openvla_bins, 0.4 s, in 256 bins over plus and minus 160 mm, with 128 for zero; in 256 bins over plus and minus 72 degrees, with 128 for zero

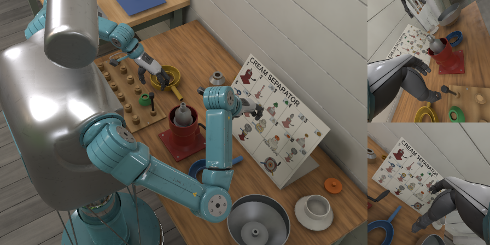R 180 0 1308, 1 60 80, 86 -41 30, 96, tips 15 -12 123, 21 106 124, 4 106 125. L -115 -145 1557, 4 61 79, -94 -25 24, 64, tips 15 -7 124, 21 -86 126, 4 -87 126. Base. Camera 1333, -1 -61 -80

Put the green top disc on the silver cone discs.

128 128 128 128 128 128 255 128 128 128 128 128 128 128 128 128 95 120 182 128 124 123 172 128 128 128 128 128 128 128 128 128 128 128 128
